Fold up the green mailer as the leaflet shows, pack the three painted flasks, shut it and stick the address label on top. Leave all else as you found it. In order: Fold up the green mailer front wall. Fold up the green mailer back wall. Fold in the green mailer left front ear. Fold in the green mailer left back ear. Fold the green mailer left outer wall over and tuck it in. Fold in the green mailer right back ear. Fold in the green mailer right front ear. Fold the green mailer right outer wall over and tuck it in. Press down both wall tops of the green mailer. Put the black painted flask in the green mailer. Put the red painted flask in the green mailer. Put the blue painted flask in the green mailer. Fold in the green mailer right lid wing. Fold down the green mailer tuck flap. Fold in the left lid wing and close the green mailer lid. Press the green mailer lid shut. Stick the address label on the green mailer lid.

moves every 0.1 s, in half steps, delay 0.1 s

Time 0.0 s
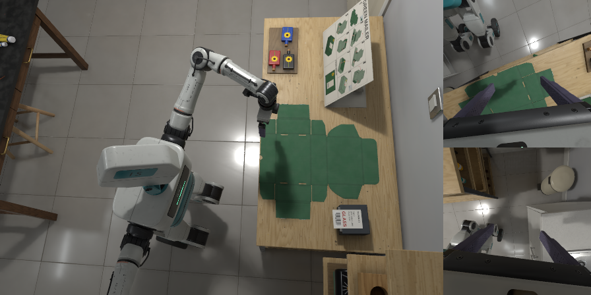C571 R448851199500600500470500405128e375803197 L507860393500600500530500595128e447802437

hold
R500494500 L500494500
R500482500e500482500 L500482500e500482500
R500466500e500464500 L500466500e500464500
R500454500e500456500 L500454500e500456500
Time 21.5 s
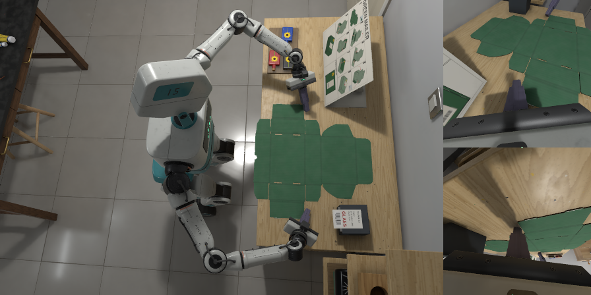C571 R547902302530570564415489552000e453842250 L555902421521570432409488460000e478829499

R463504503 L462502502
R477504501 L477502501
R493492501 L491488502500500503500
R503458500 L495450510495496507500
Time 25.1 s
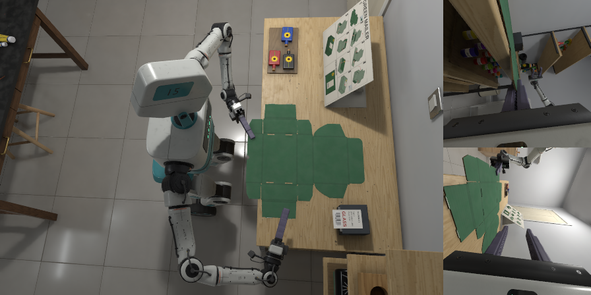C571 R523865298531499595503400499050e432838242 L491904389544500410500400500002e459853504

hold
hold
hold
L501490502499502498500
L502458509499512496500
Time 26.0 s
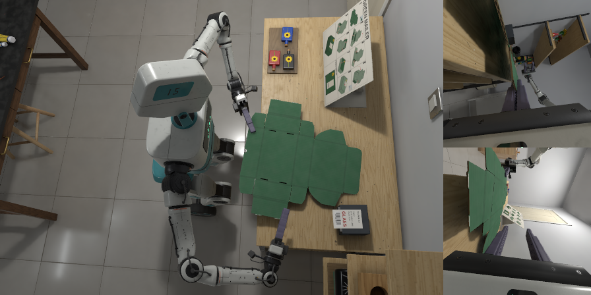C571 R523865298531499595503400498050e432838242 L492889392530498404496400501002e456841509

L504416520495522491500
L503416521495522491500
L502426520496518493500
L502450514498512494500
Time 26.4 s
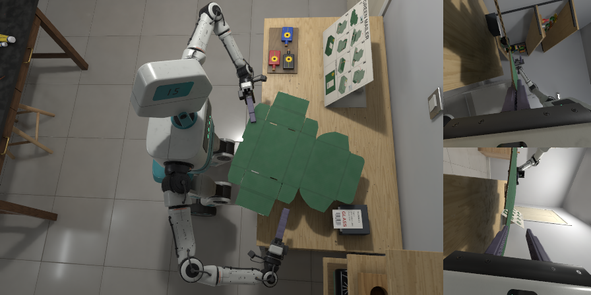C571 R523865298531499595503400498050e432838242 L493871397512495401491400504002e449831513

L501472507497506497500
L500488503
hold
hold
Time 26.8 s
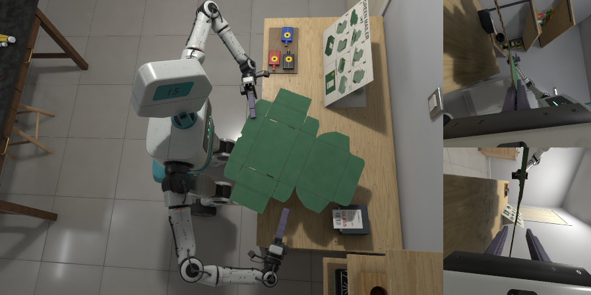C571 R523865299531499595503400499050e433838242 L493866398508495400490401505002e446829514

R509502535501498502489
R520506568503498503482 L500500500497500497500
R523506581 L501500502
R523502578500500503476
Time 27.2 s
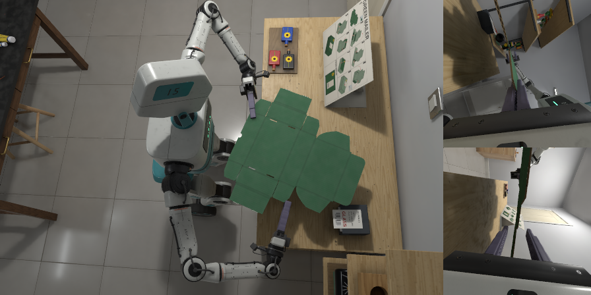C571 R525866308530499595504400497050e435839243 L493866398508494400489401505002e446829514

R525500577
R524498572500500500496
R519500558e522504507
R513500542500500500494
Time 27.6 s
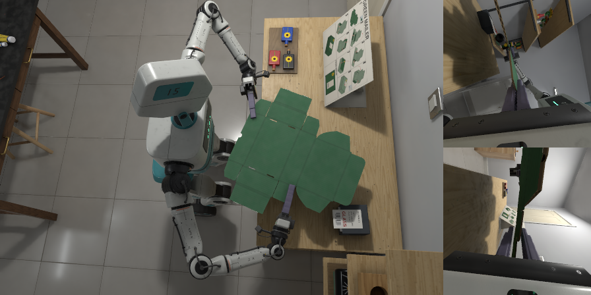C571 R530866325529499596505400497022e440843245 L493866398508494400489401505002e447829514

R507500523
R502500509500500500484
R501500502
R501500502
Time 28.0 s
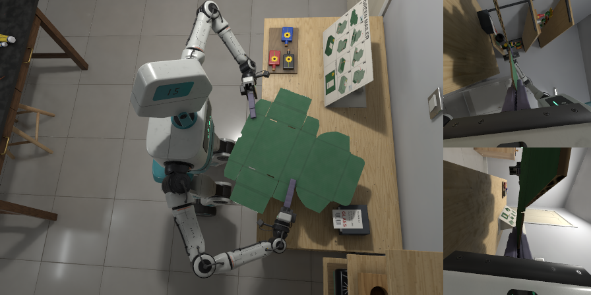C571 R532866329529499596505400497003e443843246 L493866399508494400489401505002e446829514

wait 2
R500500500500502500500
R501498502499502498500 L500498500500502503500
R503496503494500487500 L500492500508500522500
R507494505489500475500 L500486500517498541500
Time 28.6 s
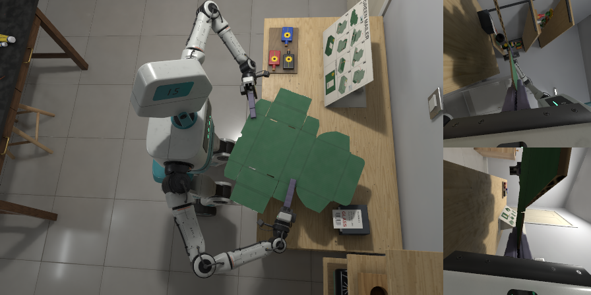C571 R532866329529499596505400498002e443843246 L493866399508494400490401505002e446829514

R511498509486498469500 L503488500521498548500
R516504512485496468500 L507498499522496552500
R520510517487494467500 L510506499521494554500
R521516521487492467500 L513512499521492554500
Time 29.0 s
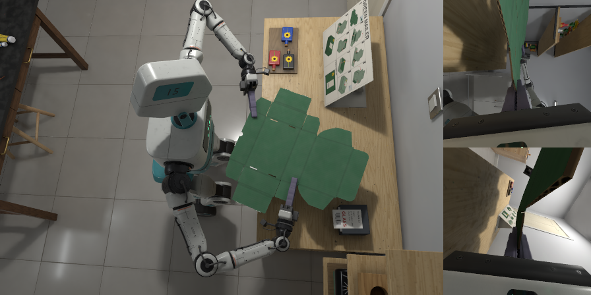C571 R535866331526503596481402508002e448845248 L494864399509515402528405488002e438827515

R524522524487492467500 L517518501520492557500
R525526526488492465500 L521522500520490557500
R527528527490490464500 L523528499518490556500
R528530529490490464500 L526532499516488555500
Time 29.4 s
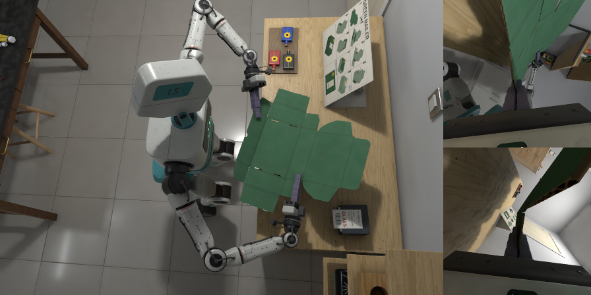C571 R540871336520506598457411515002e457850254 L498868399507534406564426478002e444826514

R528532532491488465500 L528536499515488556500
R528534532491488465500 L531538499513488558500
R525536531491488465500 L531540499512488559500
R522536531494490466500 L533542501510488557500
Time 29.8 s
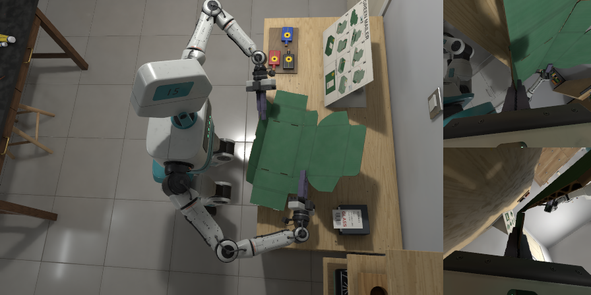C571 R545877341513509599437424516002e464853261 L504875400500545411588457478002e452826512

R519534531495490464500 L533542501510488557500
R517530528495490467500 L530538501508488554500
R510518518497494479500e514508525 L519524497503492534500e546480476
Re507500508
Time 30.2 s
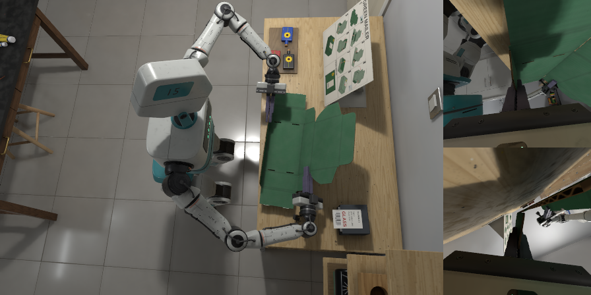C571 R550885348507512599418444513002e473857272 L511884401486550414599501485002e468825506

hold
hold
R503512513500496484500 L514518501501494526500
R507522520498492470500 L527532500504492550500
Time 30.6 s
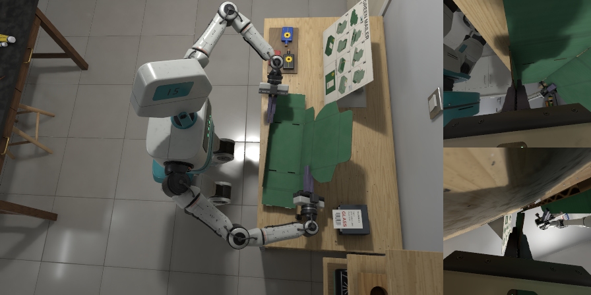C571 R550886348507512599417445513002e474857272 L511885401486550414599503485002e469823505

R507522520497494466500 L533538501505492557500
R502516517498494467500 L528532499505492557500
R502512511500496479500 L524526497505492557500
R504510507 L521522497505494554519
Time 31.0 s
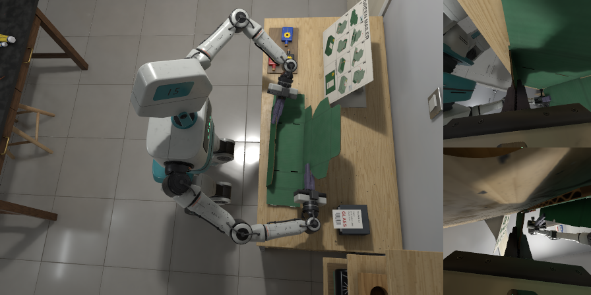C571 R551890351505514599406466509002e476859278 L517892401471545416591541491002e481826496

R501504504502498499500 L513514497502496536500
R500500503 L505506496
hold
L502498499
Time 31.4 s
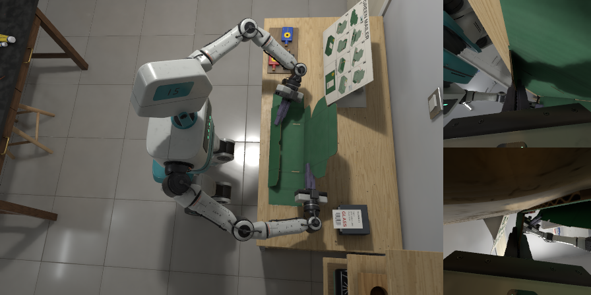C571 R552891352504513599405469508002e478859280 L520895401461538416577563494002e489830488

hold
L502498506499500496500
L502478533499500474500
L499458565498500452500
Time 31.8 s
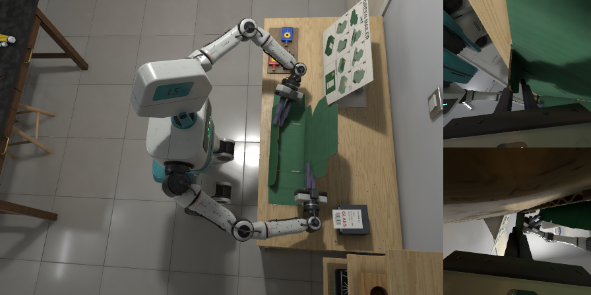C571 R552891352505513599405469509002e478860280 L520894401462538416578562493022e488830489

L489448581501498443497
L477452586508494445488
L459462581516488449500
L444478570520484453478
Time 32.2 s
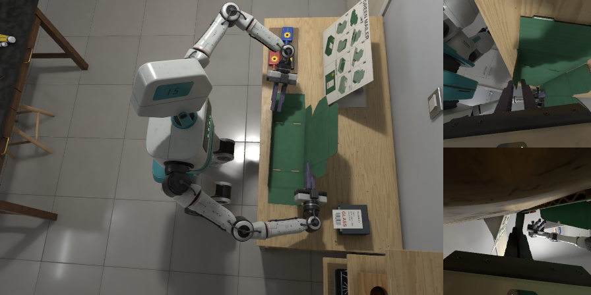C571 R552891353504513599405468508002e478860280 L516884420486554417597523499021e457822510

L441514541512486465500
L448552511503490479500
L472572477
L500568455497500497500
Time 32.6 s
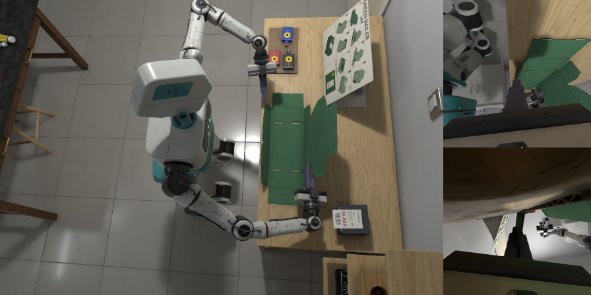C571 R552891353504513599405469508002e478860280 L505887427507561421600501509000e437827515

L532532464498506494500
L561500476501508489500
L566478472502510487500
L555472460501510486500
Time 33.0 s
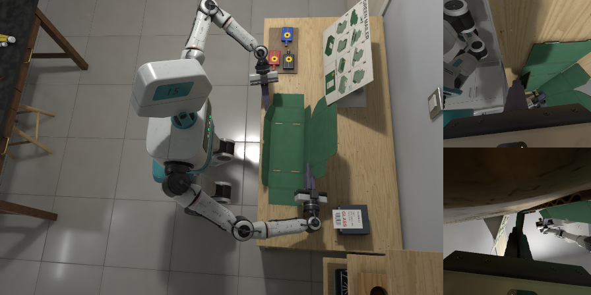C571 R552891352504513599405469508002e478860280 L513894420507560420600494505000e452825512

L539478444501510486500
L521486433501508486500
L498496428501508486500
R500500500499500498500 L482504434499508487500
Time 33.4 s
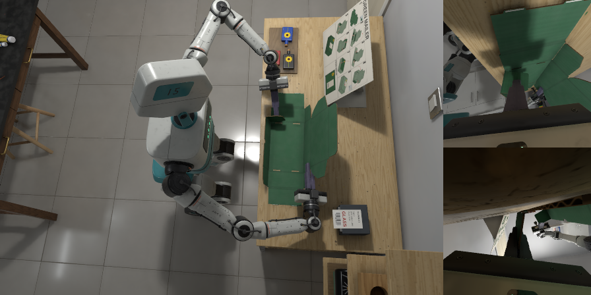C571 R552891352504513599405469508002e478860280 L520890409507560420599485498000e462823509

L484506461499506493500
L492504488
hold
hold
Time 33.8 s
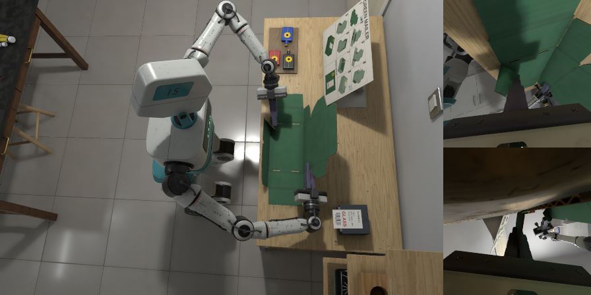C571 R552891352503513599405469507002e478859280 L517890399507560420598479493000e466823506

L500500500
hold
L505498506502500499500
L529486539503508492500
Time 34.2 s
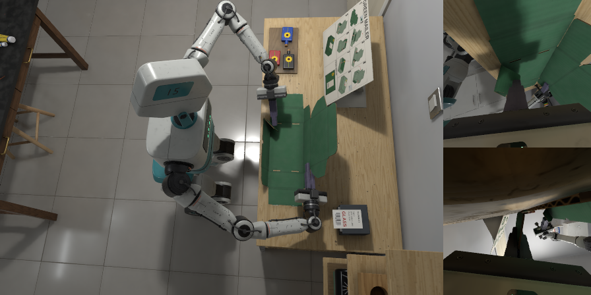C571 R552891352503513599405469508002e478859280 L517891400507560420598479494000e466823507

L552476574505514488500
L566480588505518485500
L575490586507520483500e518494490
L581506578507520483500e535494480
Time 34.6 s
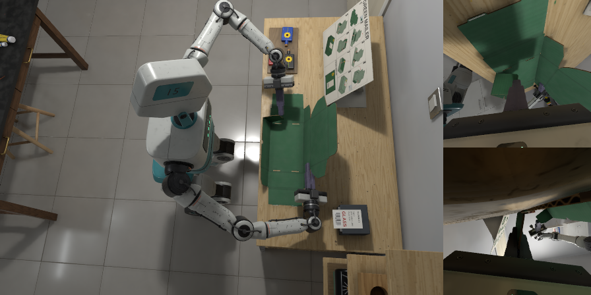C571 R552891352504513599405469508002e478859280 L527887413505562421595472484000e464823507

L588520570507518481500
L596528554507520481500
L604526537507520481500
L605526504508518482500
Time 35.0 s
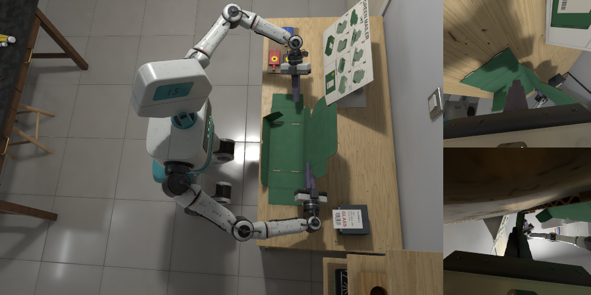C571 R552891352504513599405469508002e478860280 L546890429502565424586460468000e476824500

L594526471507514483500
L553524430505508490500
L506522410503502495500
L469504447500498494500
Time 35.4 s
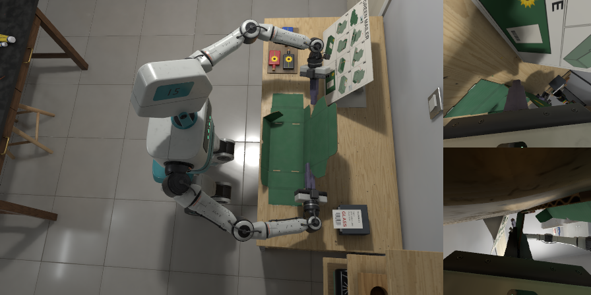C571 R552891352504513599405468508002e478860280 L564895423499567426577453457000e492829483

L448488495498498491500
L437480507496498490500e443476569
L434480491495500491500
R503500497 L442482471495500491500
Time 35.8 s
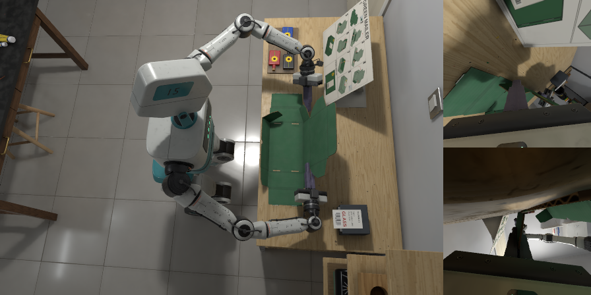C571 R552891353503513599405469507002e478860281 L554894417504567426575448458000e484826493

L452486454495500491500
L467492441495500491500
L486498432496502490500
L506504431495502488500
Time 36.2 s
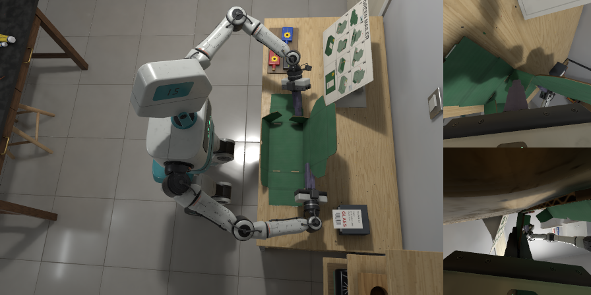C571 R552891352503513599405469507002e478859280 L544891406510563423570441460000e479824498

L521508439494500487500
L517506464
L505498493
L485482534499500498500
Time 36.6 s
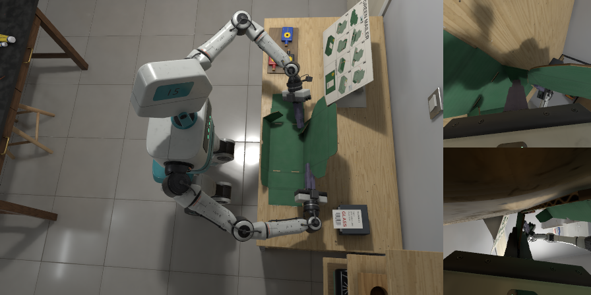C571 R552891352504513599405468508002e478860280 L547892395514560422566435462000e483826495

L468468570500498500510
L459464587498494507507
L455468585495492515513
L452478582494482529500
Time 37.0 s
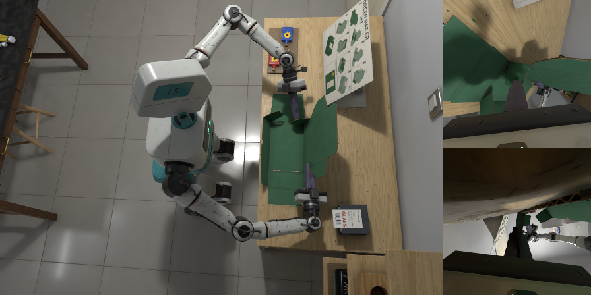C571 R552891353504513599405469508002e478860280 L541886408515560421568436464000e472824503

L449486579490474543524
L450494573488470550500
L450498568490468552514
L452500566490468552500
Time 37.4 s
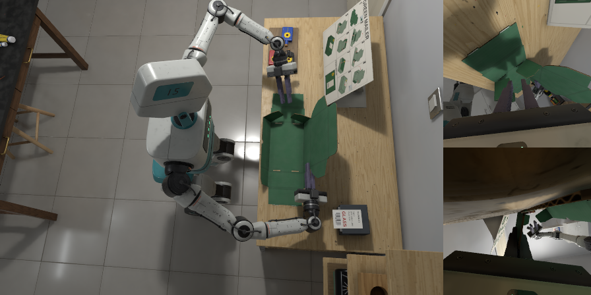C571 R552891352504513599405469508002e478860280 L530883425513558420588456482024e456824511

L453504571490468549524
L459518578492474542500
L465530584494482529533
L472542586498492515500
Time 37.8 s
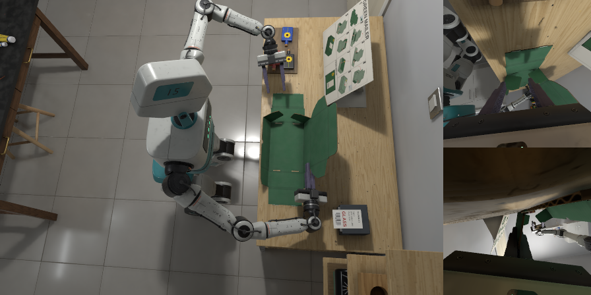C571 R552891352504513599405469508002e478860280 L519885444511556418599493509072e439826515

L479544579
L490530549
hold
hold
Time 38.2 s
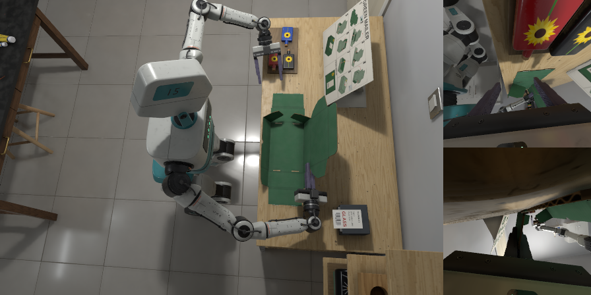C571 R552891352504513599405469508002e478860280 L515892457511555418599497511092e437827515

L502500499500500500500
hold
hold
R500498497506500498500 L498514494
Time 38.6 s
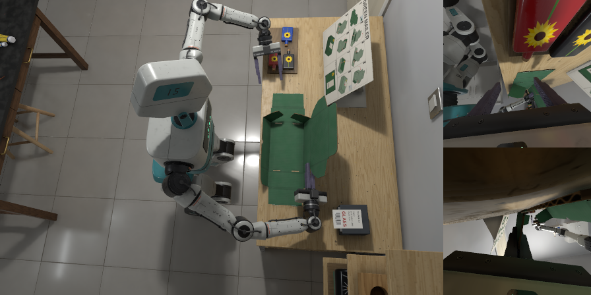C571 R552891352504513599405469508002e478860280 L515892457511555417599497511092e438827515

R500498494513500497500 L497530487
R501496492516500497500 L495534486
R501496492516500497500 L495532483
R498500494513500497500 L497520466
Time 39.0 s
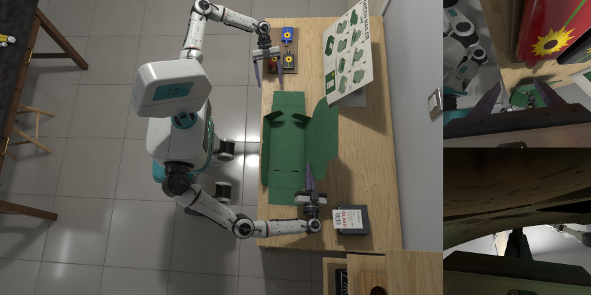C571 R552889351504504600405469505002e479862284 L514899454511555417599497511092e440827515

L496508447
L494502439
L493502434
L494502415
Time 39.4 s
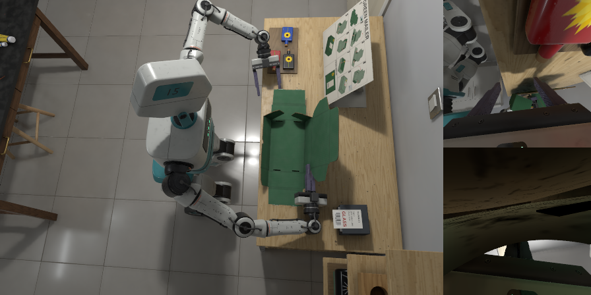C571 R552889351504503600405469505002e479862284 L512900441511556418599497511092e442827515

R497508500503500497500 L492496400501500502500
R497510503498500494500 L491472414507502502500e523492496
R495510507491500492500 L495454443513502502503e511486498
R494510508487502488500 L498462452505494496500
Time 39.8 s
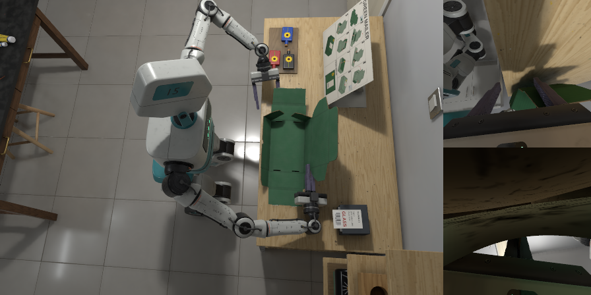C571 R552890351504505600405471505002e479861283 L511896424510559420599498510092e445827514

R492508509485502486500 L495478446494486490500
R491504508490500482500 L496482437485488486500
R493500504492500478500 L500480436484496482487
R494500502493502480500 L511480458497500466500
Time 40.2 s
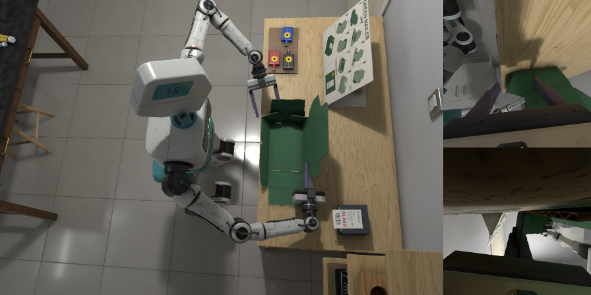C571 R550891353505512599402482507002e476860278 L511891412521553418598491518095e445826514

R493500501497502484500 L520474483508500448474
R494500500499502487500 L523476493514504453500
R496498501498500489500 L522486492521514463482
R497500503499500490500 L517492486530526468500
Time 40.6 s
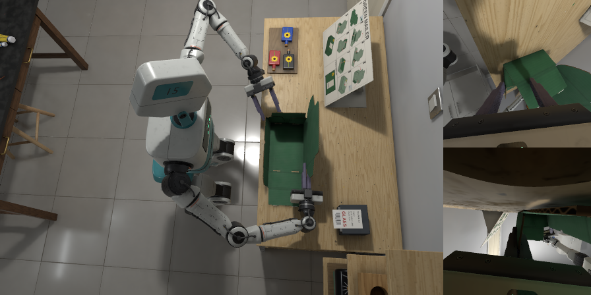C571 R549890352507514599401493508002e472861275 L515886408535550421590458514067e444826514

R495502504499500490500e496504495 L510496484543534470507e555478487
R497502505498500491500 L505502482554542474500e577464475
R497502505498500494500 L504504483564544479511e596450464
L504510489562540486500e600444450
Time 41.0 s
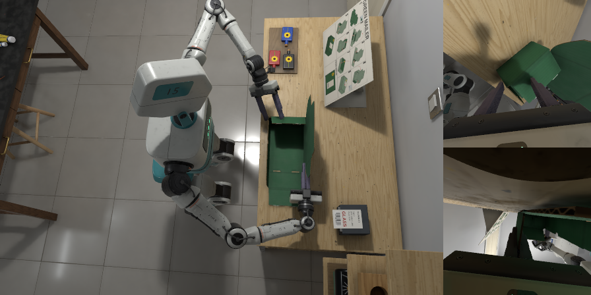C571 R548890352508514599400499508002e471861273 L517885404526572436575443466078e460820509

L505512490556538488500e595442441
L507520496550538491500e583448437
L508522501545538490500
L510524505540534494500
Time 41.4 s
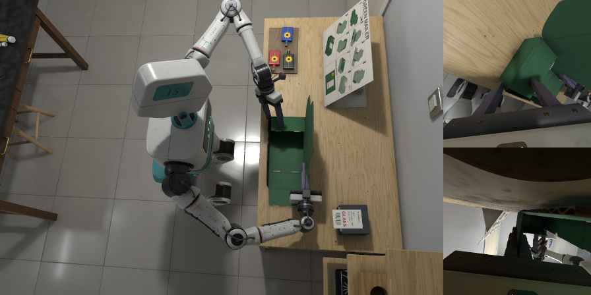C571 R548890352508514599400499508002e471862273 L518888403518590461555458428078e478809497

L510524505536530498484
L514524507529534496500
L517524507523538493472
L518524508520540493500
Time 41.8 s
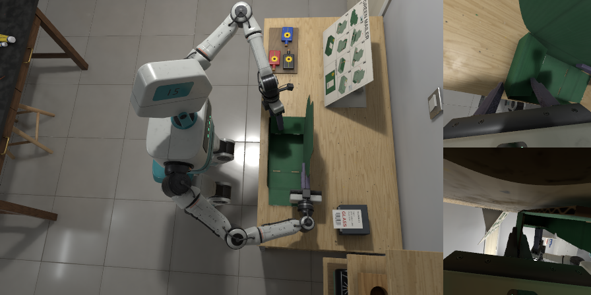C571 R548890352508514599400499508002e471862273 L520893404513597477531474409055e487805487

L518522503519538491490
L517524507520534493488e522492467
L512524508523532496496e526490456
L508524506534528499500e537484427
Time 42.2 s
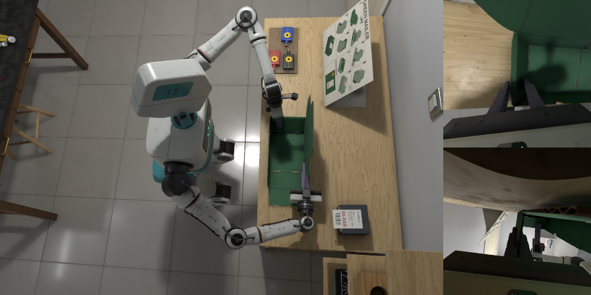C571 R548890352508514599400500508002e471862273 L523896404513598487506486401039e491804481

L504524510548522503508
L503518513548510500500
L501510513538500498483
R500500500500500497500 L500502516521498497500
